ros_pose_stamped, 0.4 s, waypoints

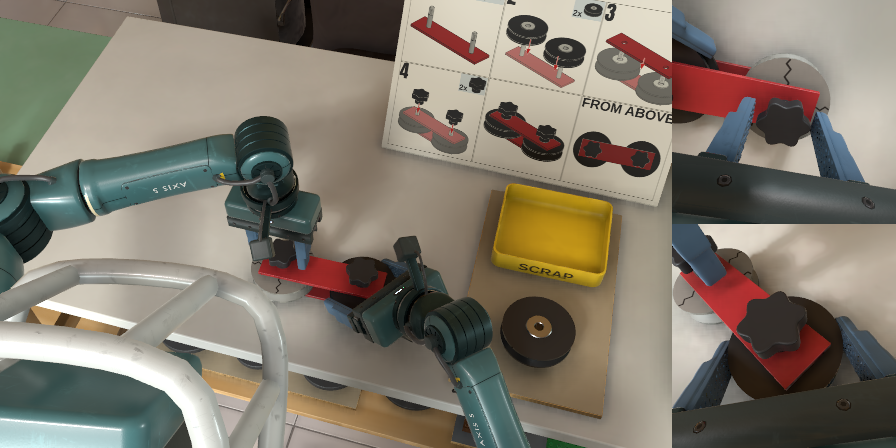R 491 -31 20, 47 68 -57, 82 -57 0, 89. L 489 80 59, 1 0 -100, 1 100 0, 51. Camera -56 -189 922, 57 20 -80, 28 -96 -3
right_pose: {position: {x: 0.4908, y: -0.0314, z: 0.0204}, orientation: {x: -0.785, y: -0.409, z: -0.412, w: 0.216}}
right_gripper: {position: 0.0893}
left_pose: {position: {x: 0.4893, y: 0.0801, z: 0.0593}, orientation: {x: 0.006, y: 1.000, z: -0.001, w: 0.005}}
left_gripper: {position: 0.0514}

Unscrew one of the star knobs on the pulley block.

right_pose: {position: {x: 0.4908, y: -0.0314, z: 0.0203}, orientation: {x: -0.785, y: -0.409, z: -0.412, w: 0.215}}
right_gripper: {position: 0.0810}
left_pose: {position: {x: 0.4891, y: 0.0800, z: 0.0595}, orientation: {x: 0.221, y: 0.975, z: -0.001, w: 0.005}}
left_gripper: {position: 0.0344}
